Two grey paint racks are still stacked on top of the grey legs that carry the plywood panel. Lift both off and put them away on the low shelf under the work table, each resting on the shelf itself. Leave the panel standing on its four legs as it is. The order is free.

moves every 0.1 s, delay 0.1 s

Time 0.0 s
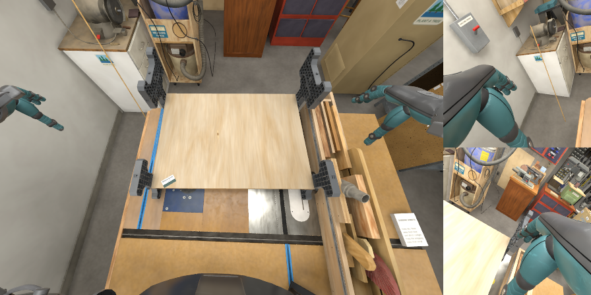C569 R595590304492599507502493600096t515488623i521606624m504606625r487607622e643592213 L377600314501599516568511428096t515512623i521394624m504394625r487393622e365595211

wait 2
Li501500500r500511501
Li502500500m501500500r500542494
Li502500500m502500500r502563467
Lr503549448
Lr502522457
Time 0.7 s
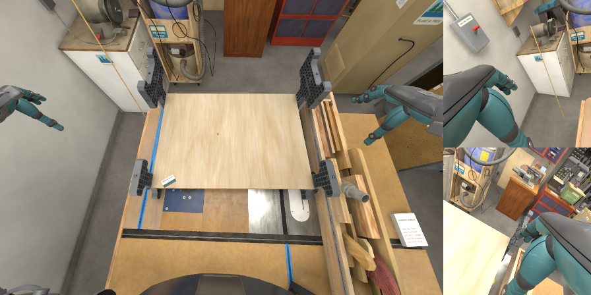C569 R595590304492599507502493600096t515488623i521606624m504606625r487607622e643592213 L377600314501599516568511428096t515512623i523395624m505394625r488451601e365595211

Lr501502478
Lr500500492
hold
hold
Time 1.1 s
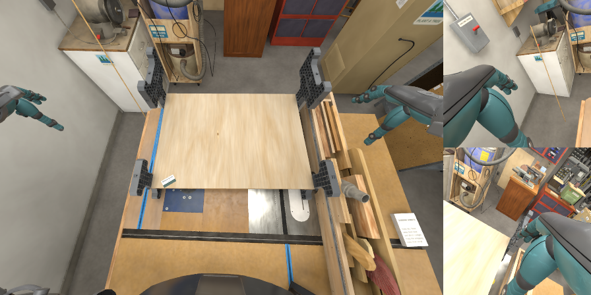C569 R595590304492599507502493600096t515488623i521606624m504606625r487607622e643592213 L377600314501599516568511428096t515512623i523394624m506394625r490460567e365595211

Ri501500500r500489501
Ri502500500m501500500r500458494
Ri502500500m502500500r502437467
Rm502500500r503451448
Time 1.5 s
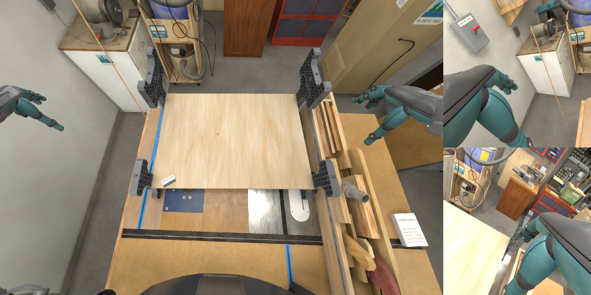C569 R595590304492599507502493600096t515488623i523605624m505606625r488561612e643592213 L377600314501599516568511428096t515512623i523394624m506394625r490460566e365595211

Rr502480458
Rr501497480
Rr500499493
Rt500501500i500499500m500499500r500500495 Lt500499500i500501500m500501500
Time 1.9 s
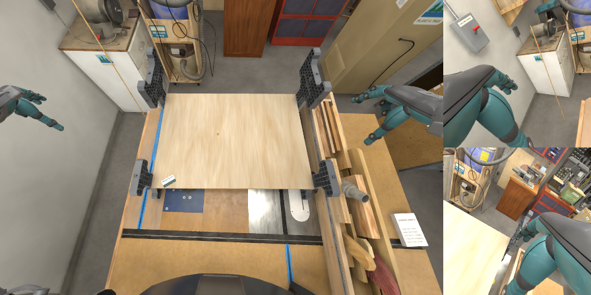C569 R595590304492599507502493600096t515488623i523606624m506606625r490540569e643592213 L377600314501599516568511428096t515512623i523394624m506394625r490460566e365595211

R500504504501499498500t500512501i500485501m500488500 L505505504500502502500t500488501i500515501m500512500
R500510510502499495500 L512513509501506505500
R502516517503499492500t500514501i501488500m500488500 L519521515501509508500t500486501i501512500m500512500
R504520522504498489500t500505500m500495500 L525526521501511510500t500495500m500505500
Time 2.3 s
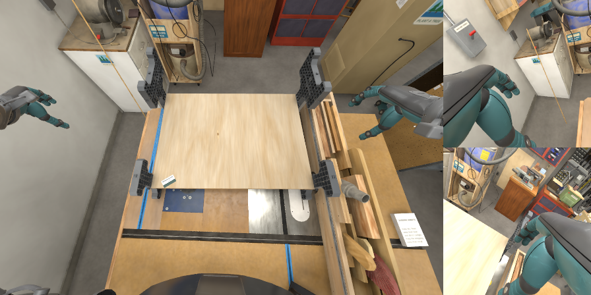C569 R595594308499600510500490600077t515501624i523590625m506594625r490540566e644590213 L382605317495599516562516423076t515499624i523410625m506406625r490460566e364593212

R504519521504498490500t500504500i500498500m500495500 L523523520501511509500t500496500i500502500m500505500
R504514517503499493500t500504500i500498500m500498500 L518515515501509507500t500495500i500502500m500502500
R504511513503500494500t500509500i499496500m500496500r500500498 L513511511500506505500t500490500i499504500m500504500r500499498
R504509512503500494500t500501500i500501500m500499500r501500500 L511509511500505504500t500499500i500499500m500501500r500499500e499484512
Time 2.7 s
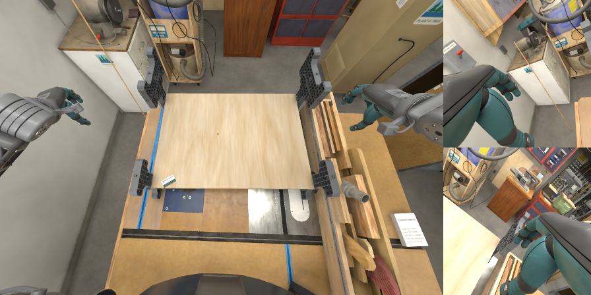C569 R598601316511598514497486599066t515507624i524587625m506589625r490540565e644586215 L389613324486597518549523416065t515492624i524413625m506411625r490460566e361580216

R504509512503500495500t500498500i500502500r500500501 L510509510500505504500t500503500i500498500e504513512
R506511517503501493500r500500501 L517510515500507506500r500500501e511539519
R508514526503502490500 L525512522499509510500
R506515535503503488500 L532510529499510513500
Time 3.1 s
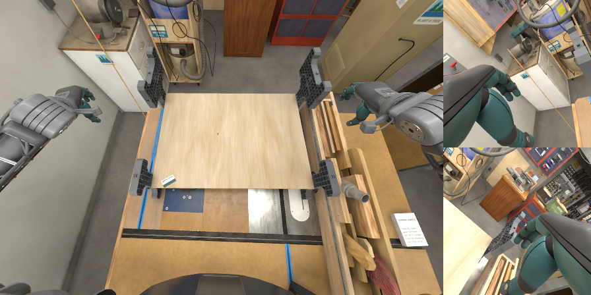C569 R601606323522596518496482598068t515506624i524589625m506589625r490540566e642592221 L396617331478596519537526411068t515495624i524411625m506411625r490459566e366593225

R504514539502504487500 L536505532497510514500
R499513540501504486500 L537499533496509515500
R496511541500504485500 L539492534495508516500
R493511541499504485500 L540490534494507516500
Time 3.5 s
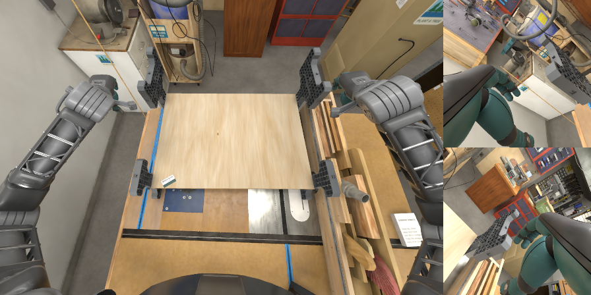C569 R601611341542589517498482598068t515506624i524589625m506589625r490540566e631602238 L411617345460590517519526405068t515495624i524411625m506411625r490459566e380606246

R491510541499504486500 L542491534493505516500
R489510539498503486500 L542495531493505516500
R489509536498503487500 L541500528493505515500
R490508530498502489500 L536505524494505513500
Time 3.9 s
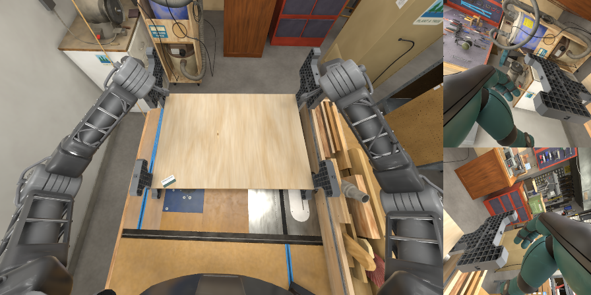C569 R598615357560579512500485599068t515506624i524589625m506589625r490540566e618605255 L428614359441580511507518402068t515495624i524411625m506411625r490459566e399605266

R492507523499502492500 L529508519496505510500
R495505515499501495500 L519508512498504506500
R497503507500500497500 L508505505499502503500
hold
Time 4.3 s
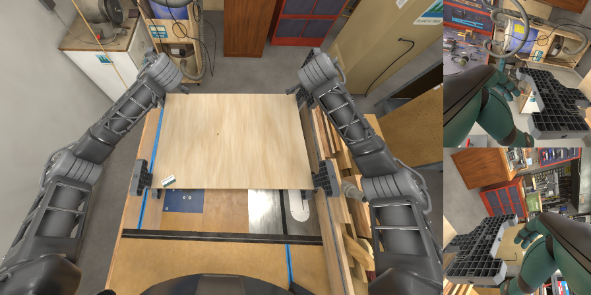C569 R595616364567573510500486599068t515506624i524589625m506589625r490540566e611605261 L437616365433573510500514401068t515495624i524411625m506411625r490459566e407605272

hold
hold
R507508502500500501500 L492507501e494499497
R515516504 L485514503e490501494
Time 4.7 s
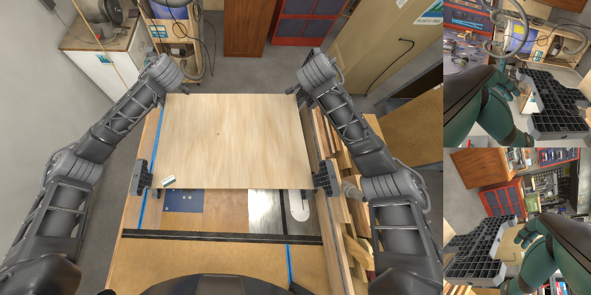C569 R596618365567573510500486599068t515506624i524589625m506589625r490540566e611605261 L436618365433573511500514401068t515495624i524411625m506411625r490459566e406605271

R520521505 L479520504500499499500e489504492
R522523506500499500500t500501500i500499500 L477522504t500499500i500501500
R522524506t500506500i500497500m500497500r500500499 L477522504t500494500i500503500m500503500r500500499
R521523504t500504500i500496500m500496500r500499500 L479522504t500496500i500504500m501504500r500501500
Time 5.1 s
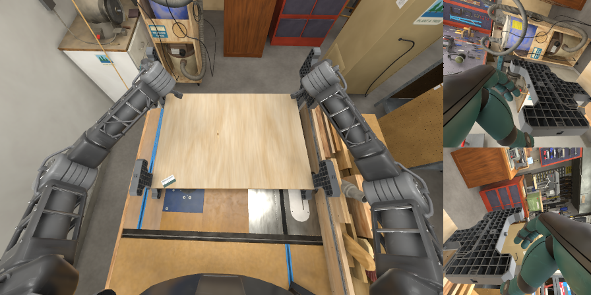C569 R606627367567574510500486599066t515507624i524587625m506588625r490540566e614607258 L426626366433574510501514401066t515493624i524413625m506412625r490459566e402606267

R517519503t500510499i500494500m500495499r500500499 L484518503t500490499i500506500m500506499r500500499
R513513502t500501500i500499500m500499500r500500501 L488513502t500499500i500501500m500501500r500500501
R506507501t500498500m501500500 L494507501t500502500
Ri500501500 Li500499500m500499500
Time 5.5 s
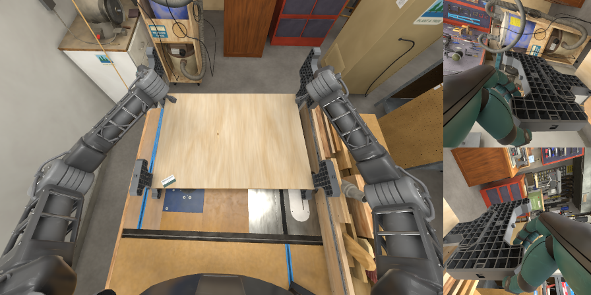C569 R611633368567574511500486599058t515512624i524584625m506585625r490540566e615608256 L421632367433574510501514401058t515489624i524416625m506415625r490460566e400608265

R500500500
Rt500506500i500494500m500494500 Lt500494500i500506500m500506500
Rt500512500i500488500m499488500 Lt500488500i500512500m500512500
Rt500512500i500488500m499488500 Lt500488500i500512500m500512500
Rt500499500i500488500m500495500 Lt500498500i500512500m500498500
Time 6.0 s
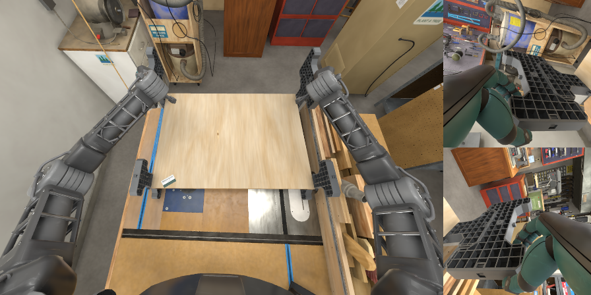C569 R611633368567574511499486599047t515515625i524577625m506578626r490540566e615608256 L421632367433574510501514401047t515485625i524423625m506422626r490460567e400608265

Rt501515498i499495499m500494498r500500498 Lt501485497i499505499m500505498r500500498
Rt502533492i499489497m500488496r500500497 Lt502468492i498511497m500513496r500500497
Rt504546484i498484495m499483493r500500497 Lt504456485i498518495m499520494r500500497
Rt504542485i498481495m499481493r500500497 Lt504459486i498520495r500500497
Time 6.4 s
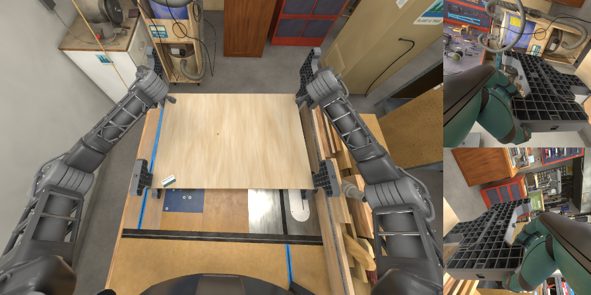C569 R611633368567574511500486599045t515516624i524575625m507577625r490540564e615608256 L421632367433574510501514401045t515483624i523424625m506422625r490460564e400608265

Rt504543484i498478494m499477492r500500497 Lt505458485i498523494m499522493r500500497
Rt505542485i498477494r500500497 Lr500500497
Rr500500497 Lr500500497
R500499500 L500498500
R500493500r500501497 L500493500r500499497
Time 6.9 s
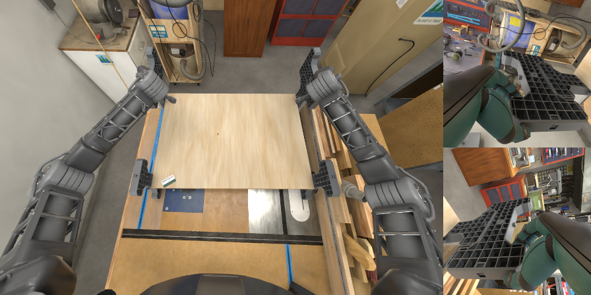C569 R611633368567574510500486599044t515518624i524576625m507577625r490540559e615608256 L421632367433574510501514401044t515482624i524424625m506423625r490459560e400608265

R500485500e504492502 L500485500
R500476501 L500475501
R500468501r500501499 L500468501r500499499
R500465500 L500465501
